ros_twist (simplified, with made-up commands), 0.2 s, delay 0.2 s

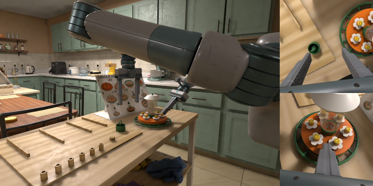R 639 -30 869, 15 70 -70, 98 -20 0, 0. L 635 209 971, 1 0 -100, -3 -100 0, 82. Base. Camera -90 626 1154, 82 -55 -17, -56 -83 0

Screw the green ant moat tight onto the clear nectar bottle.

right_twist: {linear: {x: 0.000, y: 0.000, z: 0.000}, angular: {x: 0.00, y: 0.00, z: 0.00}}
right_gripper: {position: 0.000}
left_twist: {linear: {x: -0.007, y: 0.071, z: -0.085}, angular: {x: -0.02, y: 0.00, z: 0.46}}
left_gripper: {position: 0.077}
cmd_vel: {linear: {x: 0.000, y: 0.000}, angular: {z: 0.00}}
